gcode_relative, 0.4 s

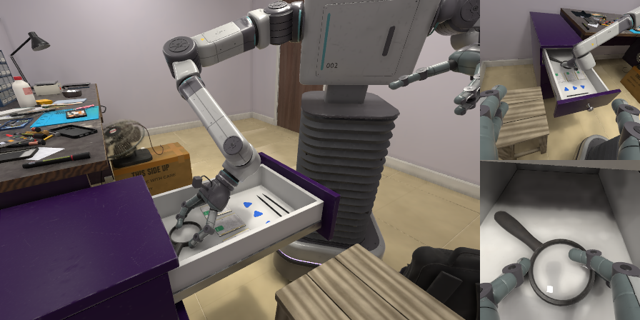R 594 -418 21, 54 -53 -65, -65 -76 8, 62, tips 0 -45 145, 12 18 143, -12 49 146. L 448 80 345, 33 -79 -52, -89 -44 11, 126, tips 0 75 145, 12 -74 147, -12 -74 147. Camera 1001 -160 423, -88 -24 -42, -25 97 -3

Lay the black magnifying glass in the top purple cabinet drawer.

T1 G91 G1 X-0.9 Y0.0 Z-0.6 A0.0 B0.0 C0.0 S67.8
T1 M100 (thumb) 0.0 -9.8 0.0
T1 M100 (index) 0.0 2.6 0.4
T1 M100 (middle) 0.0 10.7 -0.1
